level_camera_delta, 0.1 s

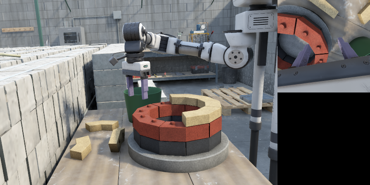R -15 209 915, 2 100 0, -62 1 78, 72. Base. Camera 389, -1 22 98, 100 5 0

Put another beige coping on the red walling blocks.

R435518485499457501500 B500500500
